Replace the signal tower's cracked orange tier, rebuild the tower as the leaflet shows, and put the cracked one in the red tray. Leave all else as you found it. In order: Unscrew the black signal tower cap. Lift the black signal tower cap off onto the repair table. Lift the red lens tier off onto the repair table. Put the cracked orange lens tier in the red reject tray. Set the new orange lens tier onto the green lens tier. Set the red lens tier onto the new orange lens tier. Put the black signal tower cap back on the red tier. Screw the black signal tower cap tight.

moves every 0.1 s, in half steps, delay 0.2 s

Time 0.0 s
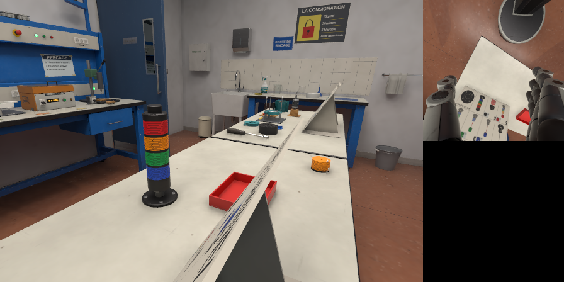C517 R390498297500600500498500600152t500408676i530590678m500590678r470590678e318392354

hold
B501500503
B502500510
B504500521
R502500501 B506500531
B507500540
B509500549
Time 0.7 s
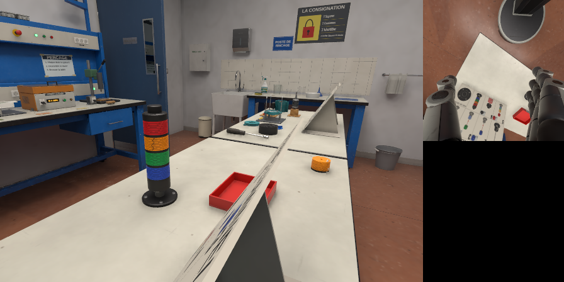C517 R394497301500600500493500600152t500408676i530590678m500590678r470590678e320392355

R500500503 B511501556
B512501563
B513501568
B513501572
B514501576
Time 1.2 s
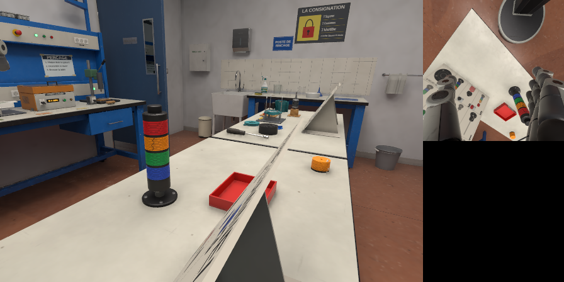C517 R414498326500600500472500596152t500408676i530590678m500590678r470590678e329392362

B515501578
B515501578
B514501577
B514501574
B514501570
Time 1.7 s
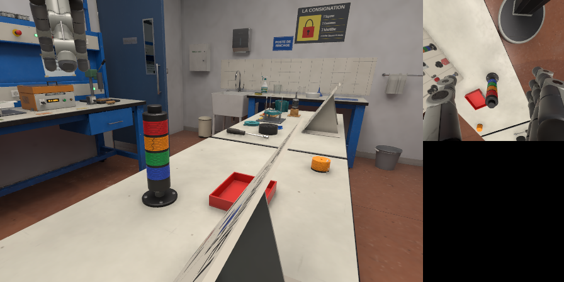C517 R433498366500600500445500584152t500408676i530590678m500590678r470590678e340392375

B513501565
B511501560
B510501553
B508501544
B507501535
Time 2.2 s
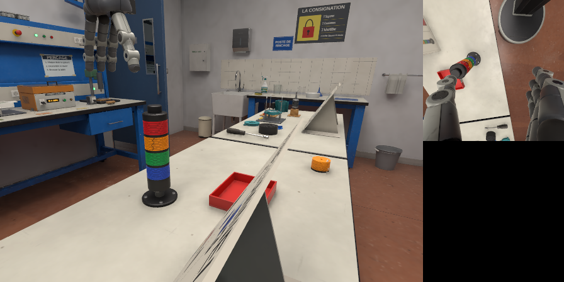C517 R438498404500600500426500567152t500408676i530590678m500590678r470590678e347392390

R500500497 B505501526
B503500516
R500498497
B504500501
R501500498 B512500500
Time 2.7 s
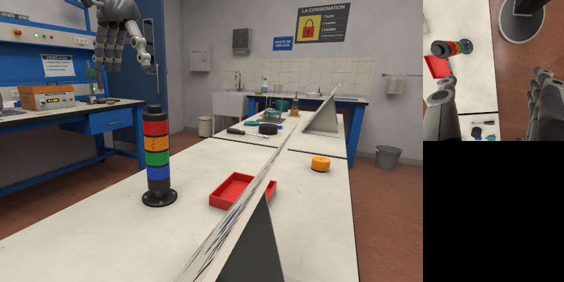C517 R437498419500600500419500559152t500408676i530590678m500590678r470590678e348392397

B521500499
B530500499
B537500498
B544500498
B550500499
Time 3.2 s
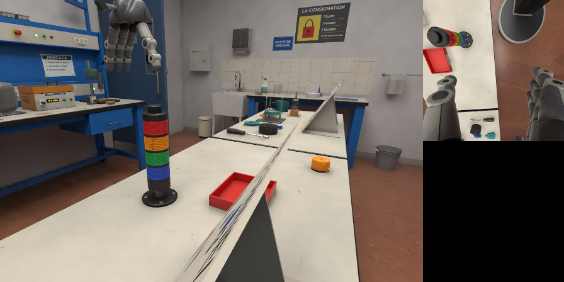C517 R444497428500600500419500558152t500408676i530590678m500590678r470590678e353392404

B556500499
B561500499
B564500500
B566500500
B568500500
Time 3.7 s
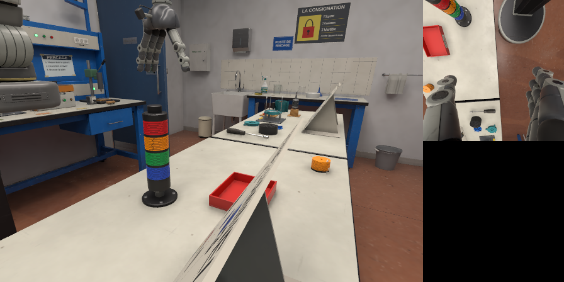C517 R462497453500600500419500559152t500408676i530590678m500590678r470590678e370392428

B569500500
B567500500
B565500500
B561500500
B557500499
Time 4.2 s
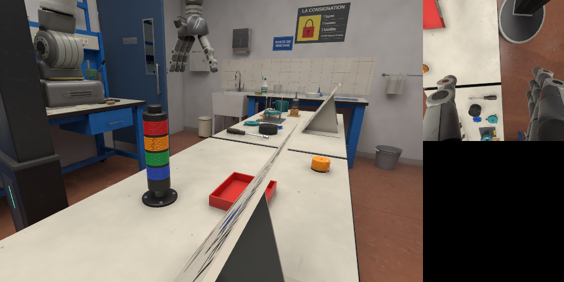C517 R484498483500600500419500559152t500408676i530590678m500590678r470590678e392392458

B552500500
B546500500
B539500500
B531500500
B523500500
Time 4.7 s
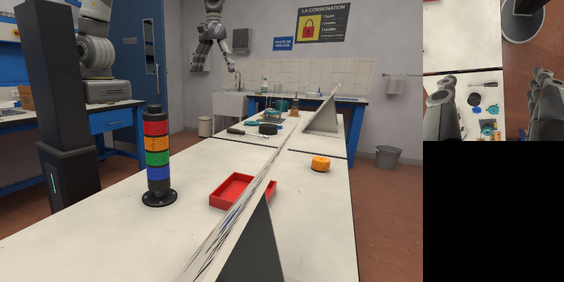C517 R501498507500600500419500559152t500408676i530590678m500590678r470590678e410392483

B515500500
hold
B501500497
B501500490
B502500481
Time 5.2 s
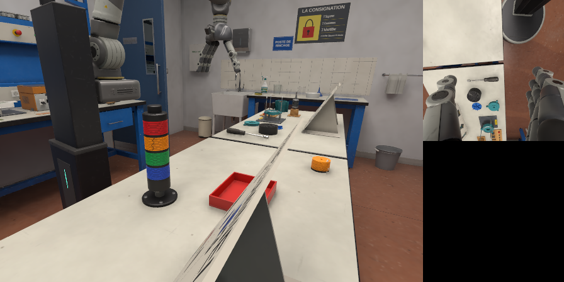C517 R507498514500600500419500559152t500408676i530590678m500590678r470590678e417392492

B503500472
R500500497 B504500463
B505500455
B506500449
B507500442
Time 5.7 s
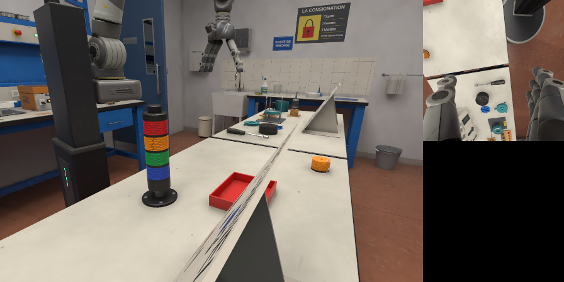C517 R510497502500600500426500567152t500408676i530590678m500590678r470590678e418392490

B508500436
R501500498 B509500431
R501500498 B509499427
B509499424
B509499422
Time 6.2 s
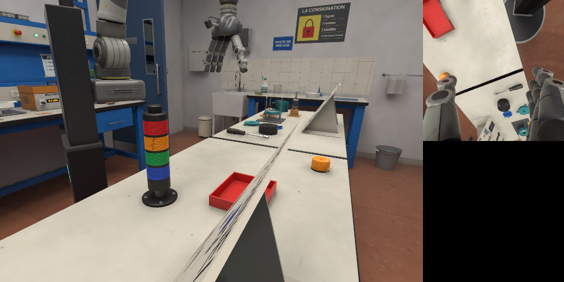C517 R513497473500600500444500583152t500408676i530590678m500590678r470590678e421392484

B510499420
B510499420
R500500500 B510499420
B509499421
B509499424
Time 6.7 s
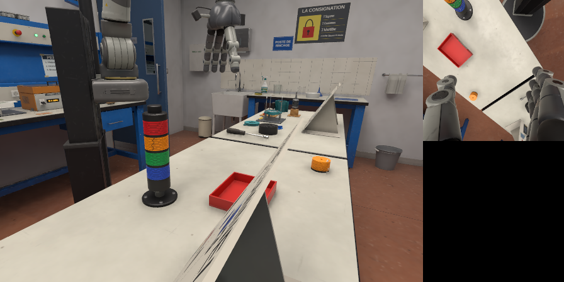C517 R507498437500600500472500596152t500408676i530590678m500590678r470590678e423392476

B509499428
B508499432
B508499437
B507499443
B506500449
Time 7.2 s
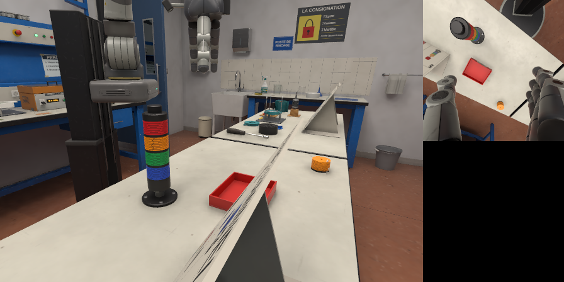C517 R492498407500600500500500600152t500408676i530590678m500590678r470590678e422392468

B505500456
B505500462
R502500501 B504500470
B502500480
B501500489
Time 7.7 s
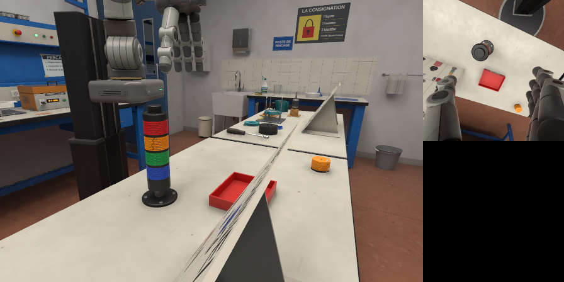C517 R478497391500600500518500598152t500408676i530590678m500590678r470590678e420392463

R500500503
hold
hold
hold
R498500499500524500500t500501500i500499500m500499500r500499500
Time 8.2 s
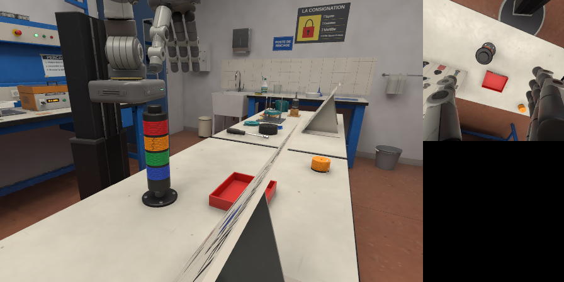C517 R476498389500600500520500598152t500408676i530590678m500590678r470590678e419392462

R497502498500550500500t500510500i500490500m500490500r500490500
R495504496500570500500t500512500i500488500m500488500r500488500
R494504498500586500500t500511499i500489499m500489499r500489499
R494502498500594500500t500508499i500490499m500490499r500490499
R492502497500594500500t500507500i500489500m500489500r500489500
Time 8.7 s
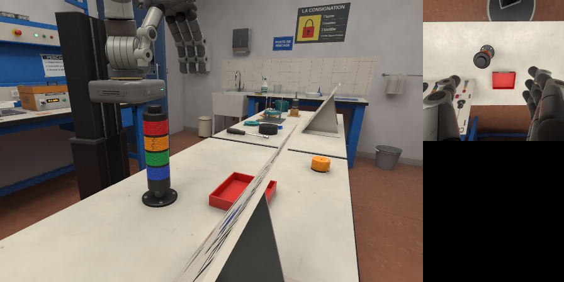C517 R475498389500600500560500580139t500417677i530579679m500579679r470579679e420392462

R494504495500592500500t500506500i500488500m500488500r500488500
R494504495500594500500t500507500i500488500m500488500r500488500
R492504497500594500500t500507499i500488500m500488500r500488500
R494504498498592499500t500508499i500488500m500488500r500488500
R494504495498592499500t500509499i500488500m500488500r500488500
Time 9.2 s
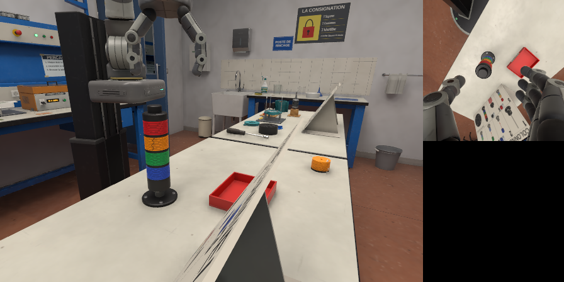C517 R474499388500600500600500501112t500427676i530563678m500563678r470563678e422392463

R494502495500594500500t500510500i500489500m500489500r500489500
R494502495500594500500t500510500i500495500m500495500r500495500
R492504497500594500500t500511500i500496500m500496500r500496500e497500498
R494504498500594500500t500511500
R494504498500592500500t500499500i500499500m500499500r500499500
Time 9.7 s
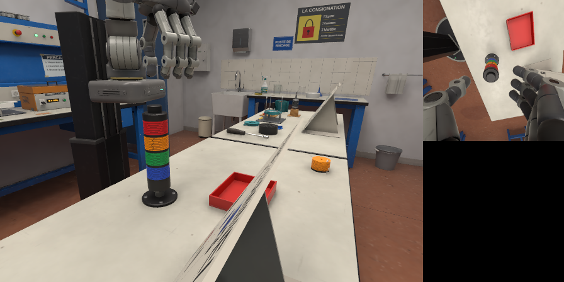C517 R472500387500600500562500421086t500440676i530549678m500549678r470549678e423392463

R495504496500592500500t500504500i500496500m500496500r500496500
R495502496498594499500t500503500i500499500m500499500r500499500
R494502495498594499500t500505500
R492504497500594500500t500505500
R495504496500592500500t500505500i500498500m500498500r500498500
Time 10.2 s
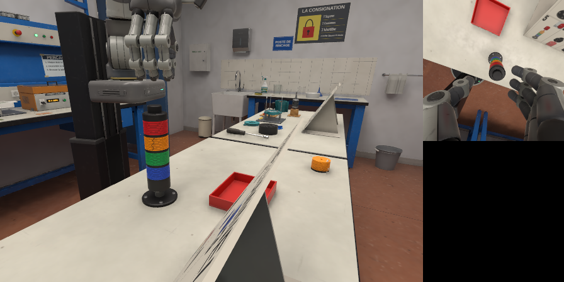C517 R470501386500600500475500403076t500447676i530546678m500546678r470546678e423392463

R495504496500592500500t500510499i500495499m500495499r500495499
R492504497500594500500t500501500i500501500m500501500r500501500
R492504497500594500500i500502500m500502500r500502500
R495504496498594499500
R495504496498594499500
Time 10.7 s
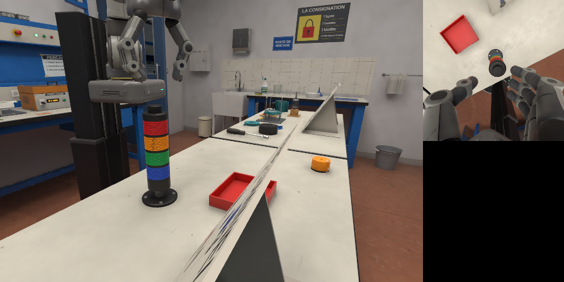C517 R468502385500600500408500461067t500454675i530544678m500544678r470544678e425392463

R492502497500594500500e497500498
R492506497500592500500
R494516495500590500500
R497528498500582500500
R497532498500552500500
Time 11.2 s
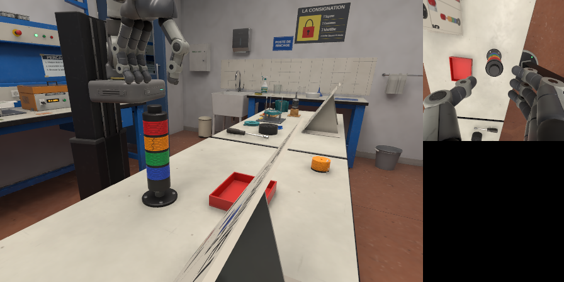C517 R466504384500600500413500549072t500451676i530546678m500546678r470546678e425392463

R498528499500520500500
R500514500500506500500
hold
R499500502
hold
